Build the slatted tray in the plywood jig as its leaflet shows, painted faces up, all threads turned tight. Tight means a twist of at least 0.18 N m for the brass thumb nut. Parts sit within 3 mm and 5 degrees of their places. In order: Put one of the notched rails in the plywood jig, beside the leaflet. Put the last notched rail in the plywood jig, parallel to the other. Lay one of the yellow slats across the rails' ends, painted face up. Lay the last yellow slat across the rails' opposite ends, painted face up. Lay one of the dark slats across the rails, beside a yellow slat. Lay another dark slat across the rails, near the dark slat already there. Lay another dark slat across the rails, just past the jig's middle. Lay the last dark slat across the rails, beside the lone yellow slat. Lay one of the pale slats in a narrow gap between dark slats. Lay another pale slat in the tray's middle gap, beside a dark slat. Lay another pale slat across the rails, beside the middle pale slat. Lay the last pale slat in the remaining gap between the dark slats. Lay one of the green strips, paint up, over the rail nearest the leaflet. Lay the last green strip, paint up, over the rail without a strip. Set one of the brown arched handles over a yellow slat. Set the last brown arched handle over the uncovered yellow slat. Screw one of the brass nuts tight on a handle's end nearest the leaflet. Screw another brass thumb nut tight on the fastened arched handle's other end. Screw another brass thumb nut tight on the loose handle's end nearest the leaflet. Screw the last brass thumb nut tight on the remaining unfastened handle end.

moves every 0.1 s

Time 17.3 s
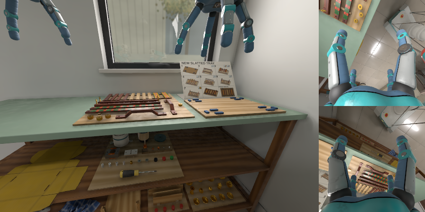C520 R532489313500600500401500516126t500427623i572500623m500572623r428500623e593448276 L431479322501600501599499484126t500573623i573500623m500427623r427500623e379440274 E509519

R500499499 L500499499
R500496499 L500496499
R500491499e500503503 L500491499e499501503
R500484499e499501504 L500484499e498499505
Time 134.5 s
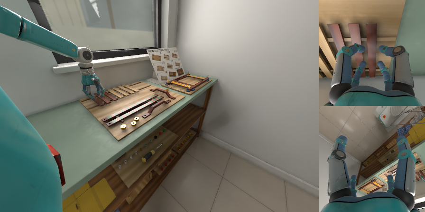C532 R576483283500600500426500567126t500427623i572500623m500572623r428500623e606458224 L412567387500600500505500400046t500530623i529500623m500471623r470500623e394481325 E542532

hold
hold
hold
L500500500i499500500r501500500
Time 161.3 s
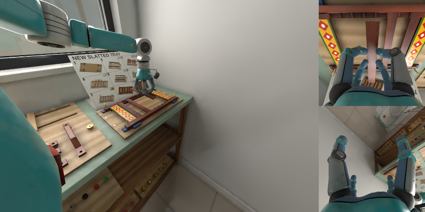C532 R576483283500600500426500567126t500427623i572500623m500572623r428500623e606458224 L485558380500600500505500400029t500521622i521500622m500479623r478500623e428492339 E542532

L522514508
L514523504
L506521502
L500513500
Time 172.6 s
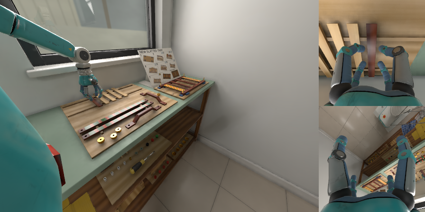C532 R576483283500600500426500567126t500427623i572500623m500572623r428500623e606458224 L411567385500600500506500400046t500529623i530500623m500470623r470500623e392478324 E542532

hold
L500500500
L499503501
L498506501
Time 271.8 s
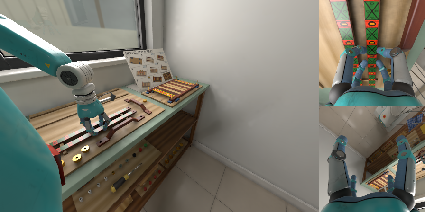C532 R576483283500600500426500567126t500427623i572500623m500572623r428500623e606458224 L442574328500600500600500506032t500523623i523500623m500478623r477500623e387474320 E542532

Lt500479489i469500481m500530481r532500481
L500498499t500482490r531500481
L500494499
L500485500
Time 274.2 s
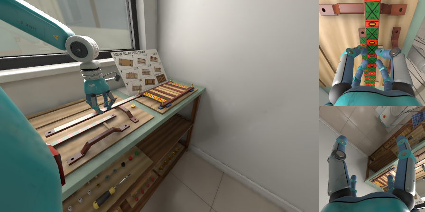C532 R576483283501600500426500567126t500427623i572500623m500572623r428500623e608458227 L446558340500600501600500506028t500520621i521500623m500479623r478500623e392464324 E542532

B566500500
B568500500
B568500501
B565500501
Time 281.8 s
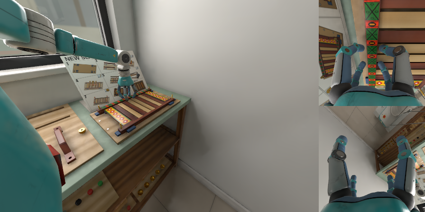C532 R576483283500600500426500567126t500427623i572500623m500572623r428500623e606458224 L458570391500600500600500506048t500530623i531500624m500469623r469500624e416495335 E542532

L498484496
L495477489
L489476477
L483481461
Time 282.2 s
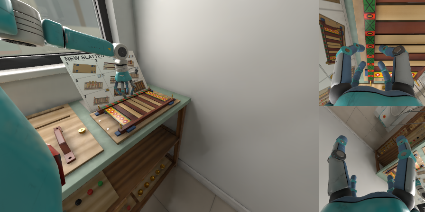C532 R576483283500600500426500567126t500427623i572500623m500572623r428500623e606458224 L455562386500600501600500506047t500530623i531500623m500469623r470500623e409489333 E542532

L480488450
L479493446
L481497451
L484498459
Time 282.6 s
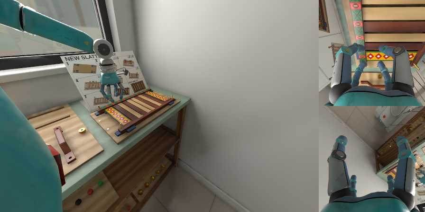C532 R576483283500600500426500567126t500427623i572500623m500572623r428500623e606458224 L447559365500600501600500506047t500530623i531500623m500469623r470500623e394476325 E542532

L488499470
L492499481
L496499489499500500500
hold
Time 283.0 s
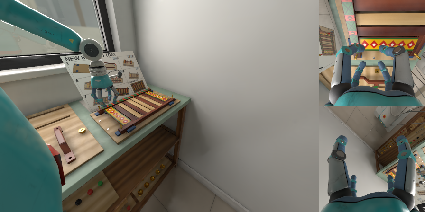C532 R576483283500600500426500567126t500427623i572500623m500572623r428500623e606458224 L443559356500600501600500506047t500530623i531500623m500469623r470500623e390469322 E542532

hold
L499499500
hold
B498500500
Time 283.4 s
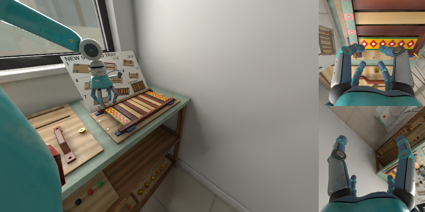C532 R576483283500600500426500567126t500427623i572500623m500572623r428500623e606458224 L443559356500600500600500506047t500530623i531500623m500469623r470500623e390469322 E542532

B489500500
B477500500
B466500501
B456500501
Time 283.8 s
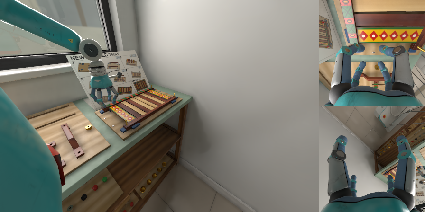C532 R576483283500600500426500567126t500427623i572500623m500572623r428500623e605458223 L443559355500600500600500506047t500530623i531500623m500469623r470500623e390469322 E542532

B447500501
B440500501
B436500501
B434500501
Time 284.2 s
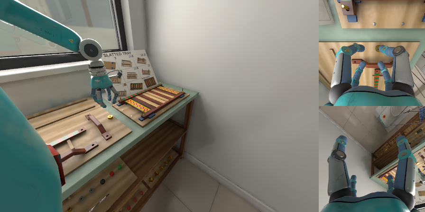C532 R576483283500600500426500567126t500427623i572500623m500572623r428500623e606458224 L443559356500600500600500506047t500530623i531500623m500469623r470500623e390469322 E542532

B435499502
B439499502
B446500500
B454500500
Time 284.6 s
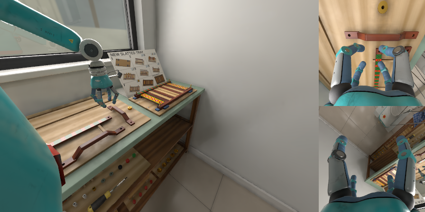C532 R576483283501600500426500567126t500427623i572500623m500572623r428500623e606458224 L443559356500600500600500506047t500530623i531500623m500469623r470500623e391469323 E542532

B464500500
B477500500
B489500500
hold
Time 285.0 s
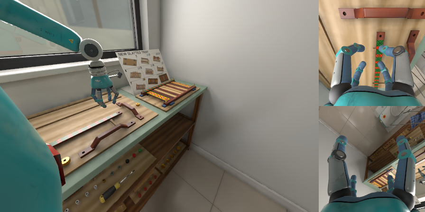C532 R576483283501600500426500567126t500427623i572500623m500572623r428500623e606458224 L443559356500600500600500506047t500530623i531500623m500469623r470500623e391469323 E542532

hold
hold
hold
L499499496t500502500i501500500m500499500r499500500 B500500500
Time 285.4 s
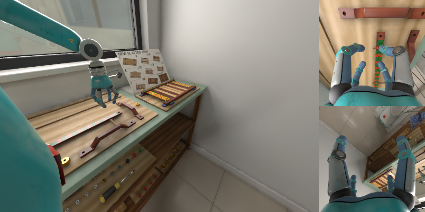C532 R576483283500600500426500567126t500427623i572500623m500572623r428500623e606458224 L443559356500600500600500506047t500530623i531500623m500469623r470500623e390469322 E542532

L499499491
L498499483
L498500478
L498507479
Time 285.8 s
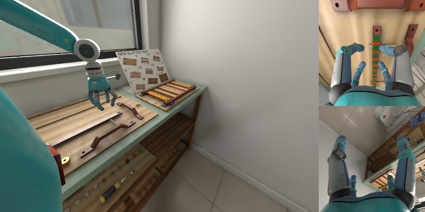C532 R576483283500600500426500567126t500427623i572500623m500572623r428500623e606458224 L443560351500600500600500506050t500532623i531500623m500469623r469500623e389466321 E542532

L498514483
L499514491
L499509497
L499504499
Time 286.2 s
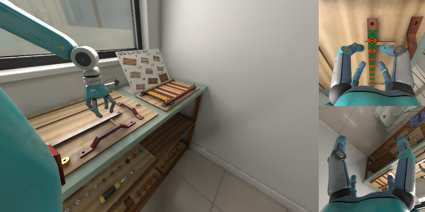C532 R576483283500600500426500567126t500427623i572500623m500572623r428500623e606458224 L442565345500600500600500506050t500532623i531500623m500469623r469500623e389469321 E542532

hold
hold
hold
L499499498
L497499496
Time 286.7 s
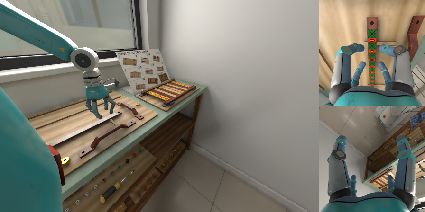C532 R576483283500600500426500567126t500427623i572500623m500572623r428500623e606458224 L442566345500600500600500506050t500532623i531500623m500469623r469500623e389469321 E542532

L493500492
L489502488
L485503483
L482503479
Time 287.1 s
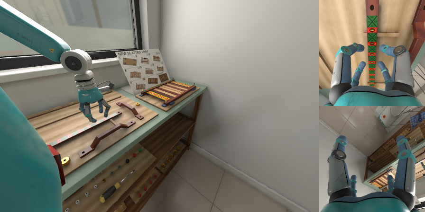C532 R576483283500600500426500567126t500427623i572500623m500572623r428500623e606458224 L437567339500600500600500506050t500532623i531500623m500469623r469500623e387465319 E542532

L479504476
L477505474
L478505475
L481505478
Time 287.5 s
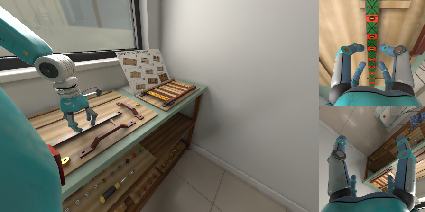C532 R576483283500600500426500567126t500427623i572500623m500572623r428500623e606458224 L428570329500600500600500506050t500532623i531500623m500469623r469500623e386459317 E542532

L486507484
L491509490
L496509495
L499506498
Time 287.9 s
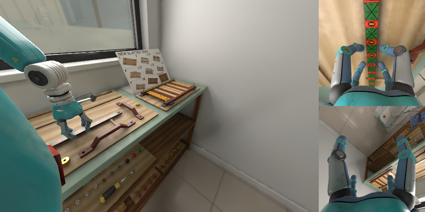C532 R576483283500600500426500567126t500427623i572500623m500572623r428500623e606458224 L424574325500600500600500506050t500532623i531500623m500469623r469500623e385459316 E542532

L500502499
hold
hold
L499499500t500495500i495500500m500505500r506500500
L499500500500500499500
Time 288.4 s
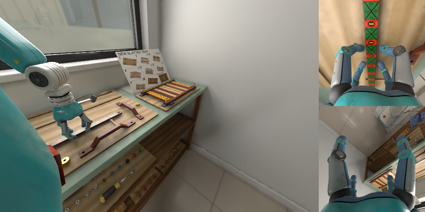C532 R576483283500600500426500567126t500427623i572500623m500572623r428500623e606458224 L424574325500600500600500506046t500530623i530500623m500470623r471500623e385461316 E542532

Lt500495500i495500500m500505500
Lt500495500i494500500m500505500r506500500
Lt500495500i495500500m500505500r506500500
Lt500495500i494500500m500505500r506500500
Lt500496498i493500497m500507497r507500497
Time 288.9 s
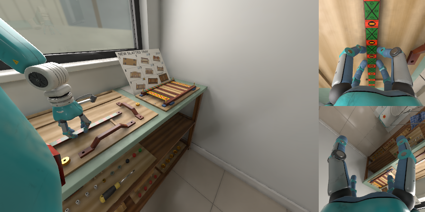C532 R576483283500600500426500567126t500427623i572500623m500572623r428500623e606458224 L424575325500600500600500506036t500524624i525500624m500475624r476500624e385460316 E542532

Lt500488494i480500490m500519491r519500490
Lt500480489i470500482m500529483r529500482
Lt500479489i470500482m500530482r531500481
Lt500481490
